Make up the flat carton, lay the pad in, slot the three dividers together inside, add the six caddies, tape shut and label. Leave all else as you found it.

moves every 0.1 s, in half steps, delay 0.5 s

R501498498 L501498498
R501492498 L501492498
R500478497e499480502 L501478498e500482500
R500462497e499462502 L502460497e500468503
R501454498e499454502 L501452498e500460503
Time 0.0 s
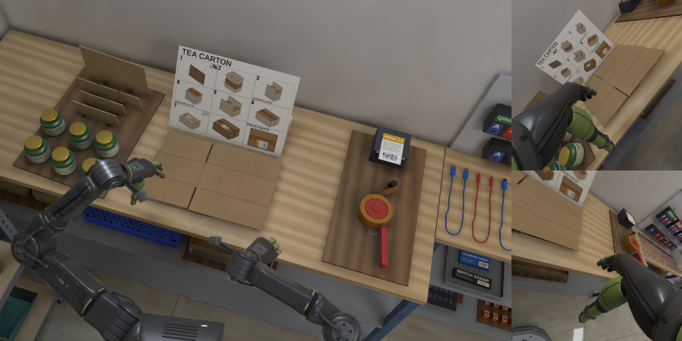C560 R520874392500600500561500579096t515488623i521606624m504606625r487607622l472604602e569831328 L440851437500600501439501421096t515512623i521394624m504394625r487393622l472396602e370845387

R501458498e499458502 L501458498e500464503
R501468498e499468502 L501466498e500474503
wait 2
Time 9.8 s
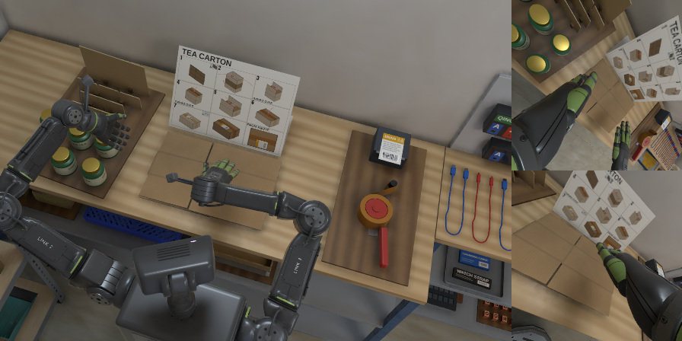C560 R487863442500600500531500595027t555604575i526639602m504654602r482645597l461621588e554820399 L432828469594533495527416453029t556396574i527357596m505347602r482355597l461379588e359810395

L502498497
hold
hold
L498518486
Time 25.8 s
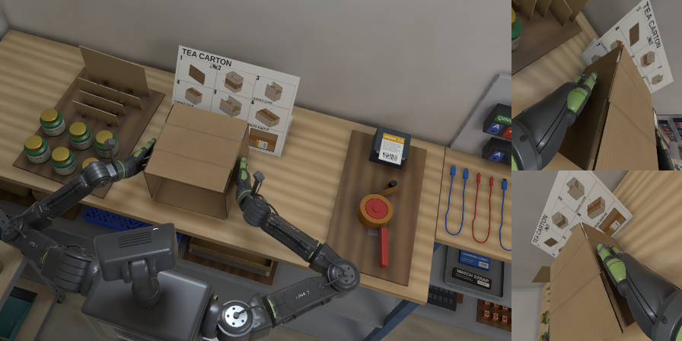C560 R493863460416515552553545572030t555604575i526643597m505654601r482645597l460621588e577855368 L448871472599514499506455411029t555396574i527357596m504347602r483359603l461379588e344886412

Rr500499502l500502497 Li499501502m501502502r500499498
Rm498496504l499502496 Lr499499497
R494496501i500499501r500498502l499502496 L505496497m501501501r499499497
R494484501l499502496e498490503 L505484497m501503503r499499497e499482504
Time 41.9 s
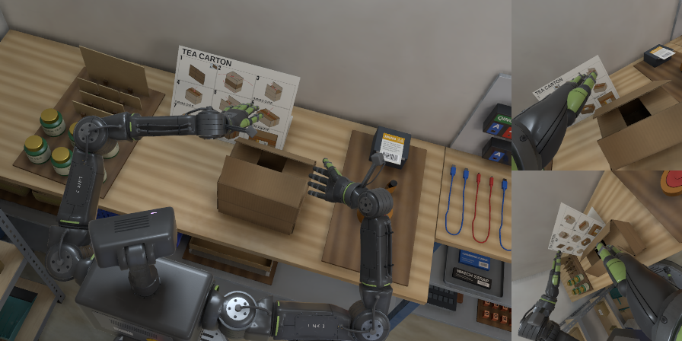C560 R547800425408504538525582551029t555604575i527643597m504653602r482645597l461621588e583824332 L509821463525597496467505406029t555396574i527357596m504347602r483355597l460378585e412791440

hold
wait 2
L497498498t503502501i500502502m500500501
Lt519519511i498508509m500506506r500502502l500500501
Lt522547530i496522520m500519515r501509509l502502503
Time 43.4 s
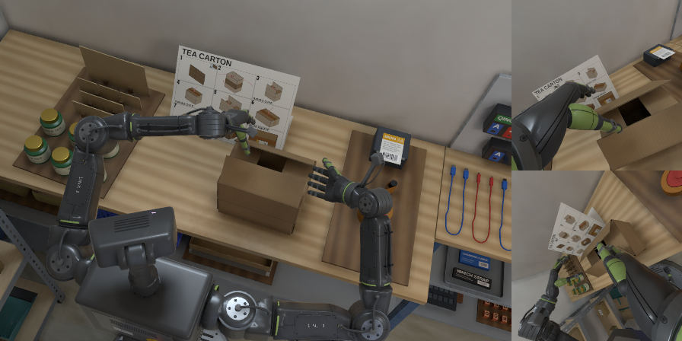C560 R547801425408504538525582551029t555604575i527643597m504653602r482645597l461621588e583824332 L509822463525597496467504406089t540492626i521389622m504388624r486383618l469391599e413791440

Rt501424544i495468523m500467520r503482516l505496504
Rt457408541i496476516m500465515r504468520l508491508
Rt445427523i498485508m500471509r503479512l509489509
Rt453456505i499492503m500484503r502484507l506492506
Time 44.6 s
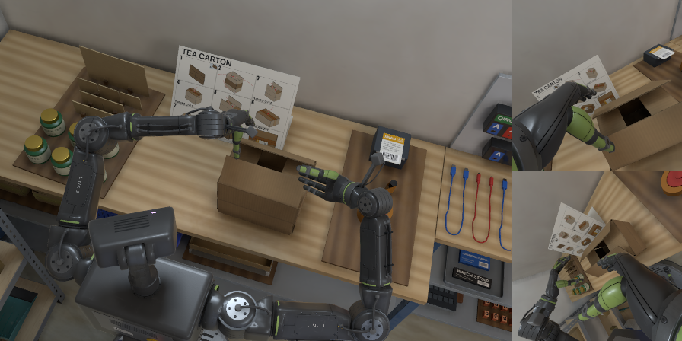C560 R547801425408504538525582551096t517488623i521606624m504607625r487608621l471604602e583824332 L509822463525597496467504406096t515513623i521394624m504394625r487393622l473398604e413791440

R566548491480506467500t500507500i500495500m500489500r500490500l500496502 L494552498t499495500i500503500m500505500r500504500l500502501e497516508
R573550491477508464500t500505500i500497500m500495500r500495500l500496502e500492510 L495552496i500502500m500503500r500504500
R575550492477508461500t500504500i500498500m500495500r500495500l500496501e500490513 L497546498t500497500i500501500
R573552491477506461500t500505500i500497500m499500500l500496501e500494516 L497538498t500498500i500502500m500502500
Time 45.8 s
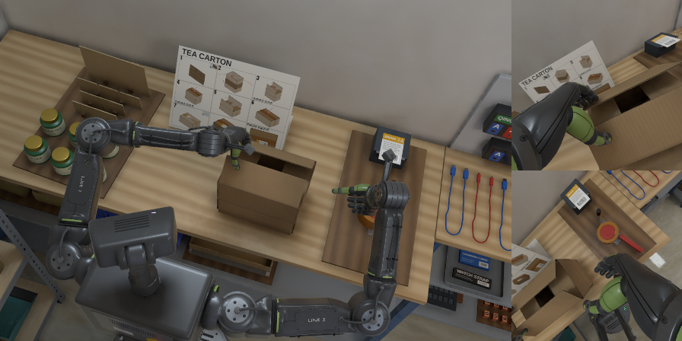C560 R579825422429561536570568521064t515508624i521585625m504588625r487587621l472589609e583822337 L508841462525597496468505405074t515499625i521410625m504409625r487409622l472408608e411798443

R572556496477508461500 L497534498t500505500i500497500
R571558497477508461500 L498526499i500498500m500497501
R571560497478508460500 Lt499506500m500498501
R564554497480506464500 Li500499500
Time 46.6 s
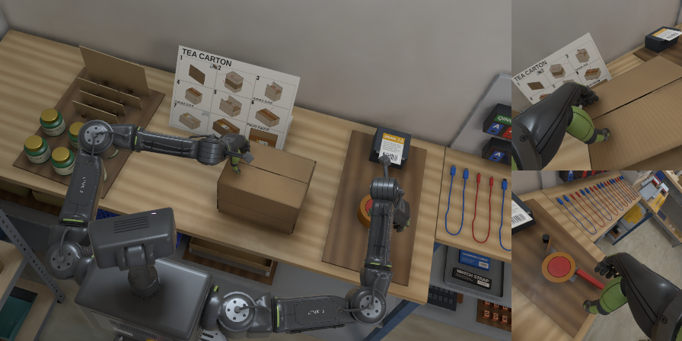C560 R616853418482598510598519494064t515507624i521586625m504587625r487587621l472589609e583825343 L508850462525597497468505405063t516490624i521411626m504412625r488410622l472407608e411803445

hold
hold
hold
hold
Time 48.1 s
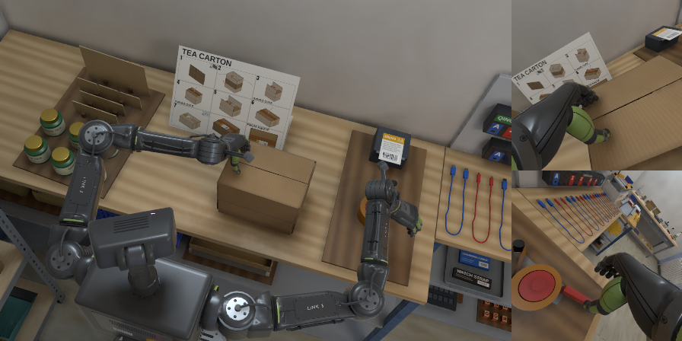C560 R626862418500600500600500490064t515507624i521586625m504587625r487587621l472589609e583827347 L509851463525597496468505405066t516491624i521410626m504410625r488411622l472407608e411803445

R496568499t500504500i500495500m500495500r500495500l500495500
R497548500t500504500i500495500m500495500r500495500l500495500
R497530500t500504500i500495500m500495500r500495500l500495500
R498512499t499504500i500495500m500494500r500495500l500495500
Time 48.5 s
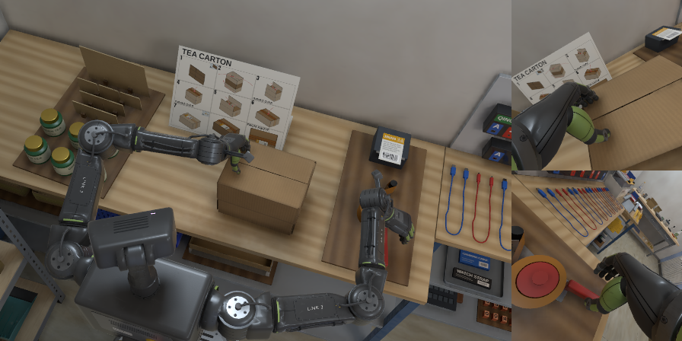C560 R625876417500600500599500489052t515513624i521580625m504580626r488580622l472580609e583830345 L508851463525597496468505405066t516491624i521410626m504410625r488411622l472407608e411803445

Rt499505500i500495500m500495500r500495500l500495500
R498498499t500505500i500495500m500494500r500495500l500495500
Rt500505500i500495500m500494500r500495500l500495500
Rt500505500i500495500m500494500r500495500l500495500
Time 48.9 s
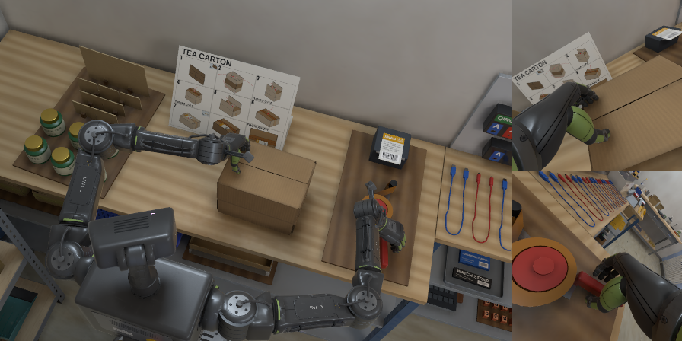C560 R625890417500600500599500489041t516518625i521573625m504574626r488574622l472574609e583834345 L508851463525597496468505405066t516491624i521410626m504409625r488411621l472407608e411803445

Rt500505500i500495500m500494500r500495500l501495500
Rt500505500i500495500m500499500r500495500l501495500
Rt500505500i500495500r500495500l500495500
Rt500502499i500499499m500498499r500494500l500495500
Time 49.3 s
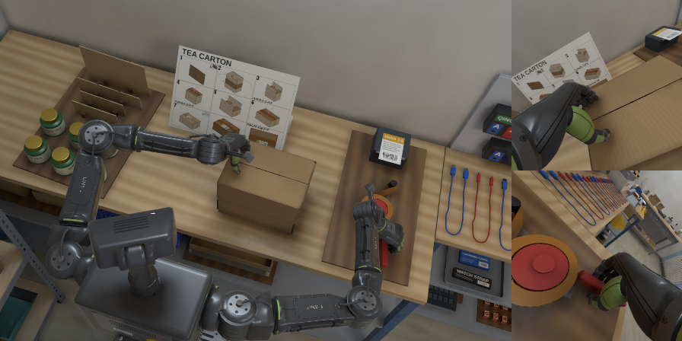C560 R625891417500600500599500489029t515523625i521567625m504567626r488568622l472568609e583834345 L508851463525597496468505405066t516491624i521410626m504409625r488411621l472407608e411803445

Rt501508498i500496499m500496499r500499500
Rt501515495i500493497m500494498r500498499
Rt502520494i500492497m500495498r500497499
Rr500497499
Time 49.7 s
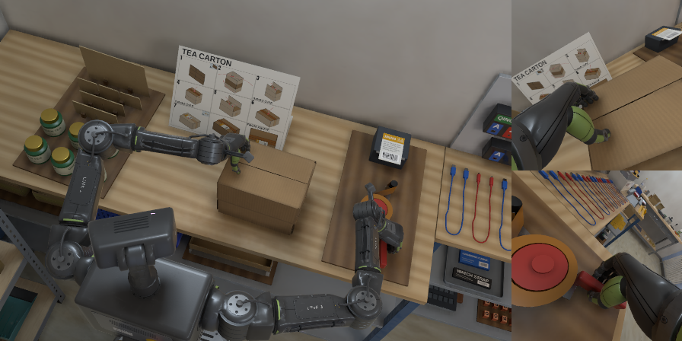C560 R625891417500600500599500489020t515527625i521562626m504563626r488562622l473562609e583834345 L508851463525597496468505405066t516491624i521410626m504409625r488411621l472407608e411803445

R497496495501502498500t501518495i499492498
R490496477501504498500
R486496456500506500500l500499500 Lt499505500
R481498437500506500500i500491497m500495498
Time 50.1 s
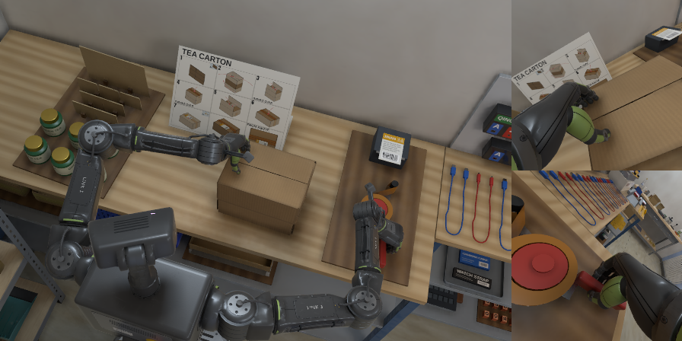C560 R625891417500600500599500489018t515528624i521561625m504561625r487560622l472559609e583834345 L508851463525597496468505405066t516491624i521410626m504409625r488411621l472407608e411803445

R475498425500506500500
R473496421499508502500
R473496421499508502500
R475498422500508500500
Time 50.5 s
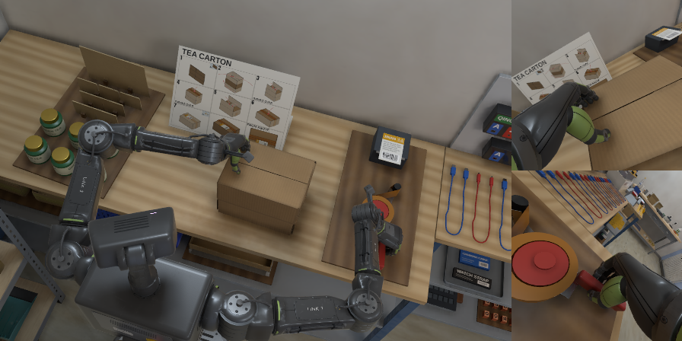C560 R624891414501600500599499487017t516529624i521562625m504561625r487559622l472558609e583834343 L508851463525597496468505405066t516491624i521410626m504409625r488411621l472407608e411803445

R475498422500508500500t499517495i499490497l500499500
R475496422499508502500
R477498426499506502500
R480498438499506502500
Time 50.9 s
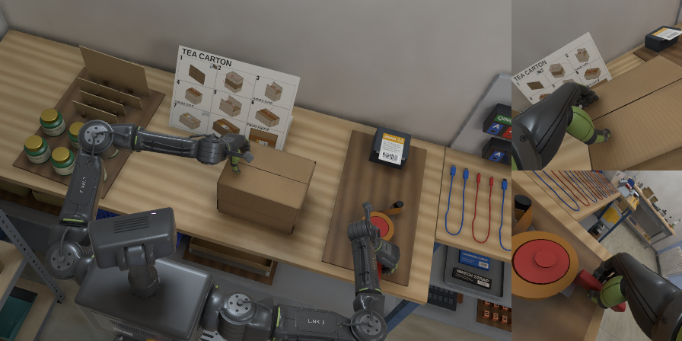C560 R619891400500600500599500483017t517529624i521562625m504560625r487559622l472558609e583832329 L508851462525597496468505405066t516491624i521410626m504409625r488411621l472407608e411803445

R483496456
R490498480500502500500t498517495
R498498496
hold
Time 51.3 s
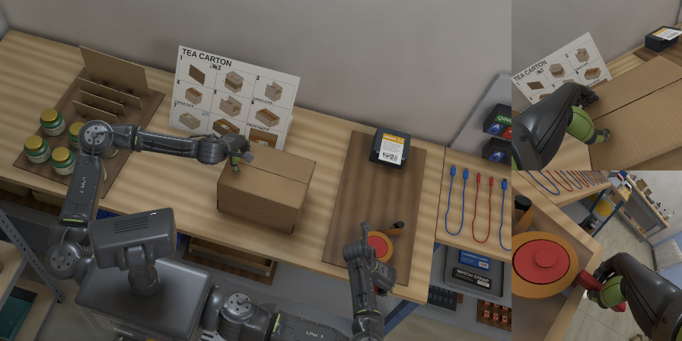C560 R614891381501600500597499476017t516529624i521562625m504560625r487559622l472557609e580827314 L508851462525597496468505405066t516491624i521410626m504409625r488411621l472407608e411803445

hold
hold
hold
hold
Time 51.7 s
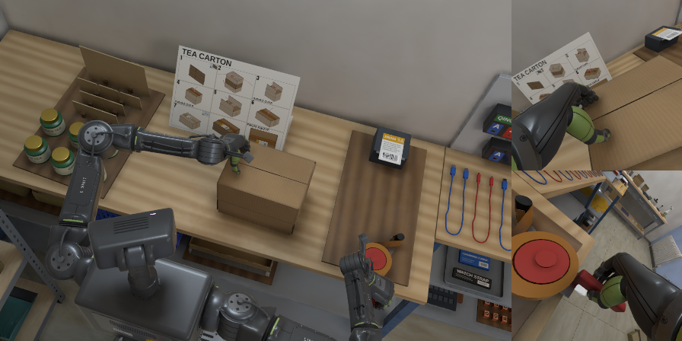C560 R611891373501600501597500474017t516529624i521562625m504560625r487559622l472557609e577824306 L508851462525597496468505405066t516491624i521410626m504409625r488411621l472407608e411803445

hold
Rt498511497i500493498m500497499
Rt500503500i500498500m500499500r500499500
Rt500498500i500502500m500502500r500502500l500502500
Rt500497500i500504500m500504500r500504500l500504500
R499498502t500494499i500507499m500508499r500510500l500509500
Rt499492500i500509500m500510500l500515500
Rt499496500i500507500r500509500l500512500
Ri500503500l500509500
hold
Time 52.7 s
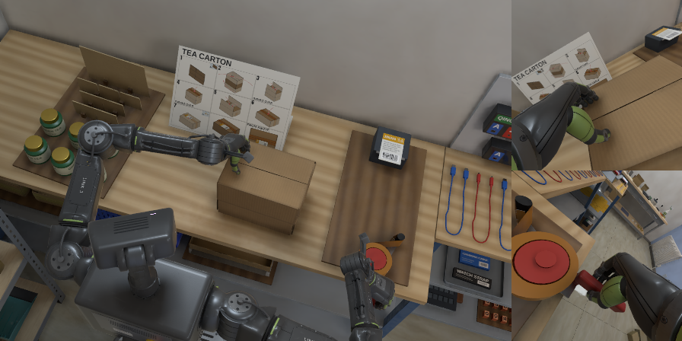C560 R612891373500600500597500474019t516528625i521562626m504561625r487559622l472557609e577824306 L508851462525597496468505405066t516491624i521410626m504409625r488411621l472407608e411803445

hold
hold
hold
R498502503
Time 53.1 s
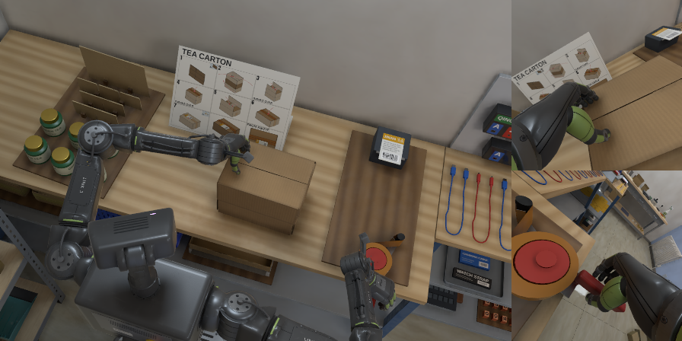C560 R612891373500600500597500474035t515521625i521571625m504571625r487569622l472571610e577824306 L508851462525597496468505405066t516491624i521410626m504409625r488411621l472407608e411803445

R498518509499496502500
R499532512499494502500
R498540509500496500500
R498540503
R499538502500498500500
R499536502
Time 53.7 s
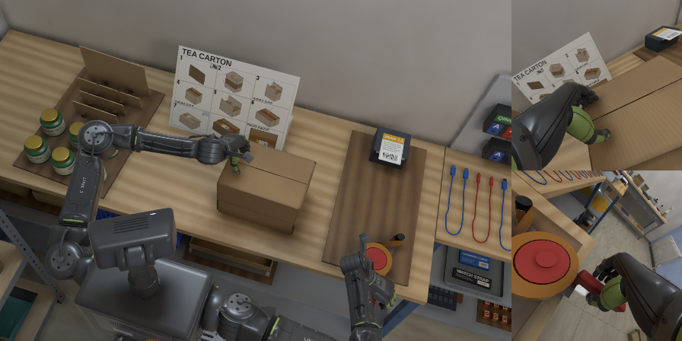C560 R611891373500600500597500474035t515521625i521572625m504572625r487572622l472575610e577824306 L508851462525597496468505405066t516491624i521410626m504409625r488411621l472407608e411803445

R499528502
R497520500
hold
hold
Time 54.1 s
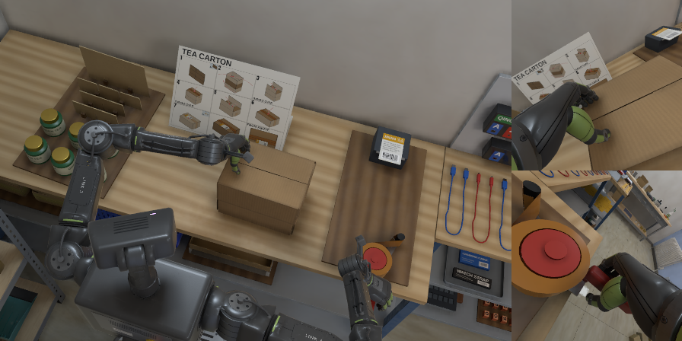C560 R611900375500600500597500477035t515521625i521572625m504572625r487572622l472575610e578825309 L508851462525597496468505405066t516491624i521410626m504409625r488411621l472407608e411803445

Rt500497500i500497500m500498500r500497500l500498500
Rt497482500i501494501m500494502r499493501l499491500
Rt497480500i501487497m501488496r500488496l500488499
Rt497482500i501487497m501488496r500488496l500489499
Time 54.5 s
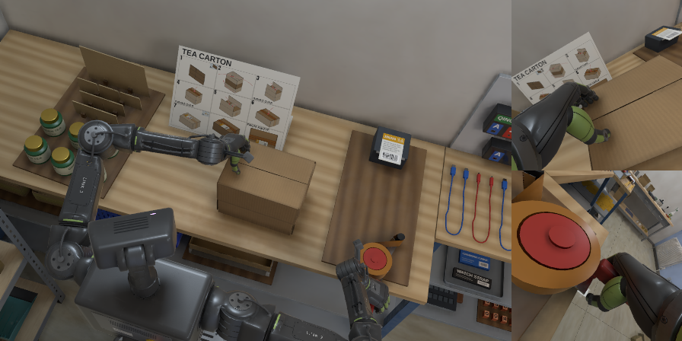C560 R611906375500600500597500478035t515521625i521572625m504572625r487572622l472575610e579826311 L508851462525597496468505405067t516491624i521410626m504409625r488411621l472407608e411803445

Rt498490499i500487496m501488495r501488496l502489498
Ri500488495m501489494r501489495l503490497
Ri499488495m500489494r502489494l504490497
Rt500499500i499489494m500489493r502490494l504491496
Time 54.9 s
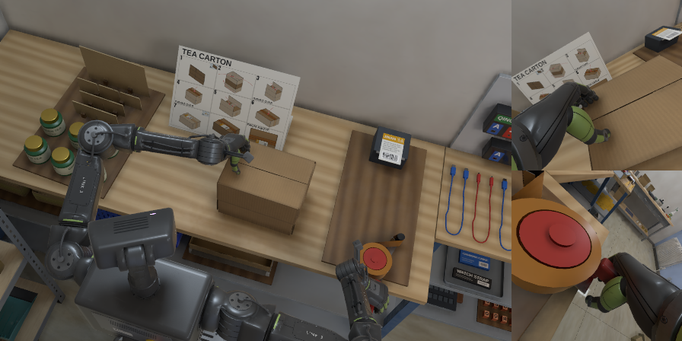C560 R611907375500600500597500478041t514513625i521568626m504569626r486568622l471569610e579826311 L508851462525597496468505405066t516491624i521410626m504409625r488411621l472407608e411803445

Ri498489493m500490492r502490493l504491496
Ri498490493m500491492r501491493l504491495
Ri499490493m500491492r501491492l503492495
R499500502i499491492m500492491r500491492l503492494
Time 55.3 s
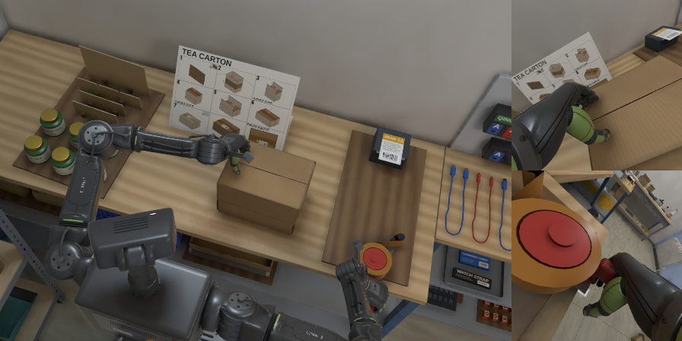C560 R611906375500600500597500478038t511499624i522551620m505553619r488552616l474555607e579826311 L508851462525597496468505405066t516491624i521410626m504409625r488411621l472407608e411803445

Ri500491492m500492491r501492492l503492494
Ri500493493m501493491r501493491l504493493
Ri500497495m501494490r501493491l504493493
R500500500i500503499m500494490r501494491l504494493
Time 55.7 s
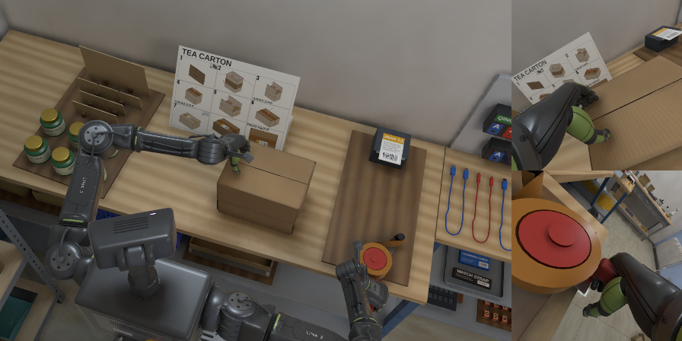C560 R611906375500600500597500478026t511498624i520538612m505541609r490540607l479544602e579826311 L508851462525597496468505405066t516491624i521410626m504409625r488411621l472407608e411803445

Ri500504501m500496492r501494491l504494492
Rm500498494r501496491l504495492
Rm500500495r500497493l504495492
Rm500501496r500499495l505496492
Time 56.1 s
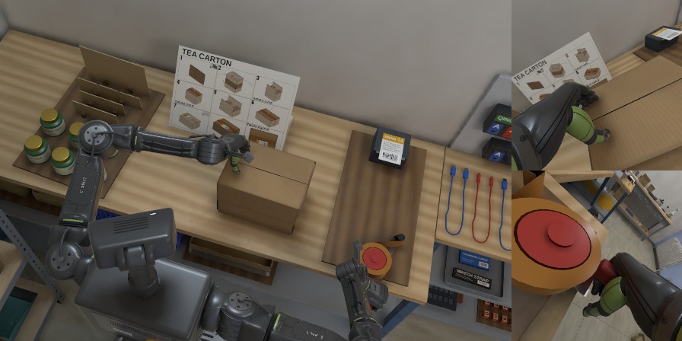C560 R611907375500600500597500478016t511498624i519527603m505531598r491530597l480535594e579826311 L508851462525597496468505405066t516491624i521410626m504409625r488411621l472407608e411803445

Rt495497499i500500498m500501497r500501496l503501497
Rt494498499i500499497m500501496r500501496l503501498
Ri500499497m500501496r499501496
Ri499499496m500501496r499500496l503500499
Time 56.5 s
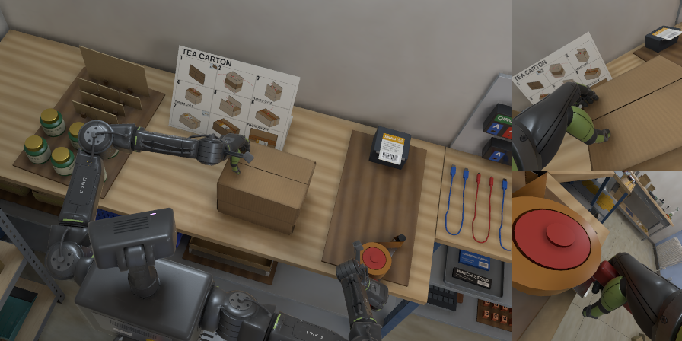C560 R612907374500600500597500478016t511498624i519531603m505526589r492524587l481528587e579826311 L508851462525597496468505405066t516491624i521410626m504409625r488411621l472407608e411803445

Rt500503500m500501496r499500496
Rt504501500i500500497m500501496r500500496
Rt505501501i500500497m500501496r500500496l503501499
Rt501497499i500500496m500501495r500501496
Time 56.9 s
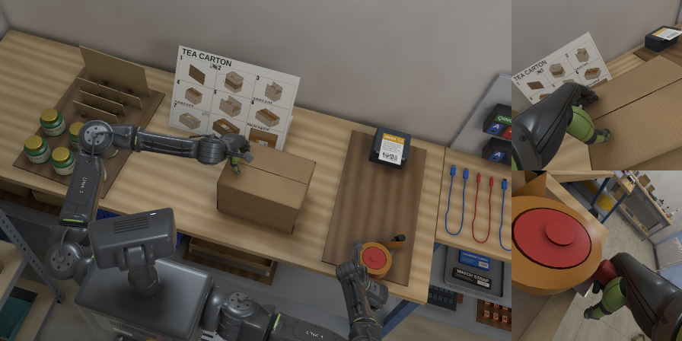C560 R612907374500600500597500478018t507496624i519530601m505528583r492524582l482527582e579826311 L508851462525597496468505405067t516491624i521410626m504409625r488411621l472407608e411803445

Rt497497499i500500496r500501496
Rt497498499i500500496r499500495
Rt502502501i500500496r499500494
Rt504503501i500500496
